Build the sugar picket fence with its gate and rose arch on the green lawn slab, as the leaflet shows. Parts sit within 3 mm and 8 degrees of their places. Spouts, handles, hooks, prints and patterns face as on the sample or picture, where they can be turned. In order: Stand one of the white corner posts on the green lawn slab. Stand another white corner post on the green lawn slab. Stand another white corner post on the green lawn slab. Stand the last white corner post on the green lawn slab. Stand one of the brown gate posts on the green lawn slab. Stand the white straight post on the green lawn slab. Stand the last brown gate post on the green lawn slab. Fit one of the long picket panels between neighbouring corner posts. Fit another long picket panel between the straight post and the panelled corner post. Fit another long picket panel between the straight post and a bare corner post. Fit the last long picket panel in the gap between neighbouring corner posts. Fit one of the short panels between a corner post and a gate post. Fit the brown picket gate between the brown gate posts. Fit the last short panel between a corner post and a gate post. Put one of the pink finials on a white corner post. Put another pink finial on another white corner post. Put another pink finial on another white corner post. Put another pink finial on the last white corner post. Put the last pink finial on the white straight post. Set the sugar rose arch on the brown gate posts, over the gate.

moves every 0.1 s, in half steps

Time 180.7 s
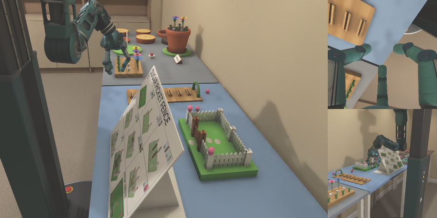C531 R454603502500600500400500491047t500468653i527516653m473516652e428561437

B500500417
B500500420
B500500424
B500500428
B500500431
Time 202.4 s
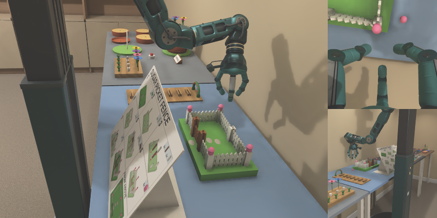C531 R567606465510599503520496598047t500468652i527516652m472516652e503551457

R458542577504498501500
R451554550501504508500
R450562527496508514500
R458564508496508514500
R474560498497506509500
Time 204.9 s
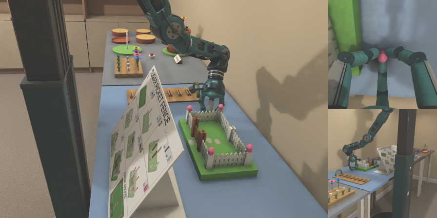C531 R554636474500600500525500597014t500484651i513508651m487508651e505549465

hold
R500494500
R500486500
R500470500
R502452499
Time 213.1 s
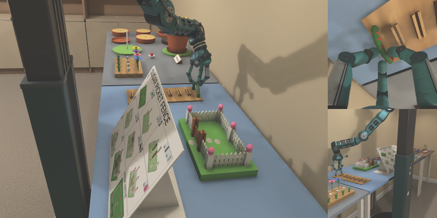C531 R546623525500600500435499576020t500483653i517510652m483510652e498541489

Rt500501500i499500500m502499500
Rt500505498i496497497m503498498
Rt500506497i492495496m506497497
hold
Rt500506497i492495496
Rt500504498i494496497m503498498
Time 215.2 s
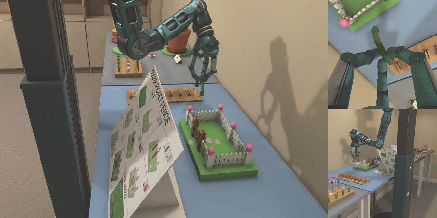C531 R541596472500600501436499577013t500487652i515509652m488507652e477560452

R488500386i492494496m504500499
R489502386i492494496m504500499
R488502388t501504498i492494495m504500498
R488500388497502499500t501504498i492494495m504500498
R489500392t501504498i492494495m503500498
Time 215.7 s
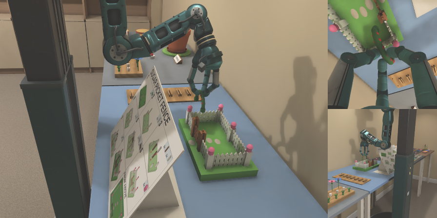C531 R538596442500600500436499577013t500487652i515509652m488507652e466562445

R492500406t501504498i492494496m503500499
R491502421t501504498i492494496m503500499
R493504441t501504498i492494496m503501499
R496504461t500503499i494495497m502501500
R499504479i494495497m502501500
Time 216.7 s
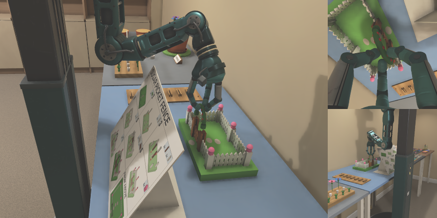C531 R536597422500600500436500577014t500487652i515509652m487507652e463562445

Ri494495497m502501499
R500504500i494495497m502501499
R500508500501498497500i494495497m502501500
R498508501i494495497m502501500
R498506501501498497500i494495497m502501500
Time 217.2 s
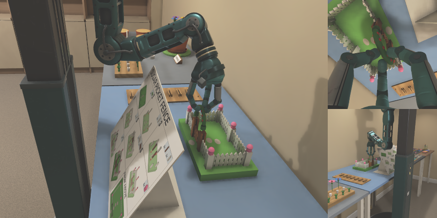C531 R536598422501600500436501577014t500487652i515509652m487507652e462562445

R500506500i494495497m502501499
R500506500i494495497m502501499
R502506499i494495497m502501499
R502508499i494495497m502501500
R500508500i494495497m502501500
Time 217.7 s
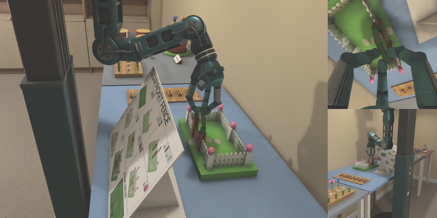C531 R536600422502600500435501576014t500487652i515509652m487507651e461562445

R498506501i494495497m502501500
R500504500i494495497m502501499
R500504500i494495497m502501499
Ri494495497m502501499
Ri494495498m502501500
Ri493495497m503501500
Rt501504498i492494496m504501499
Rt500503498i494495497m503500499
Rt500501499i498498499m501500499
R500500500t500499500i501500500m499500500
Rt500499500i501501500m498501500
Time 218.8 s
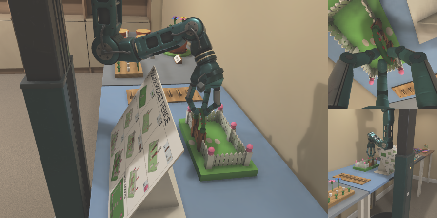C531 R536601422502600500435501576015t500486652i516509652m487507651e461562445

Rt500498500i502501500m497501500
Rt500497500i502501500m497502500
Rt500492501i505503500m494503501
R500494500t500487500i509505500m490506501
R501486502t500484500i513507500m486508501
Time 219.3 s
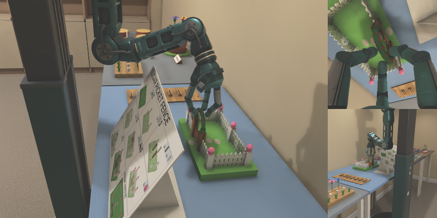C531 R536601422502600500435501576025t500481653i520511653m483510652e461562445

R500468506t500484500i514508500m485509500
R496452514t500489500i509505500m490506500
R494436532i504502500
R489428550500500500500
R487426563
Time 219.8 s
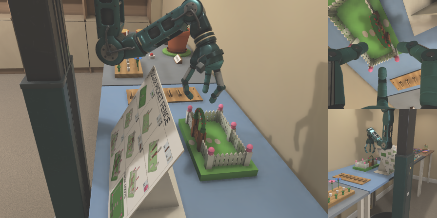C531 R534587428502600500435502576060t500462652i533519653m467519652e464562445

R487434568
R488452559
R489470544
R494486525
R497496511
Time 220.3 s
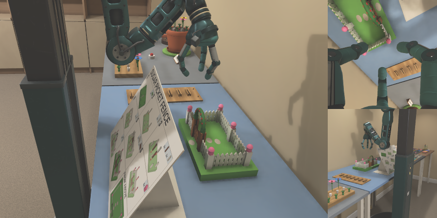C531 R532576441503600500435502576060t500462652i533519653m467519652e469562445

hold
hold
hold
hold
hold
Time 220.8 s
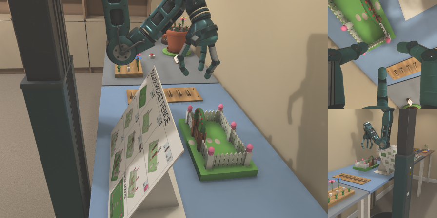C531 R531576442502600500435501576060t500462652i533519653m467519652e470562445

hold
hold
hold
hold
hold
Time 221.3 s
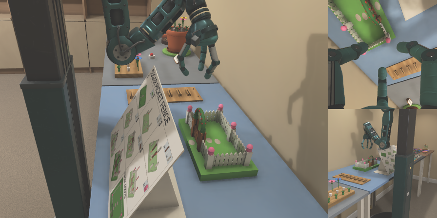C531 R531576442502600500435501576060t500462652i533519653m467519652e470562445

done
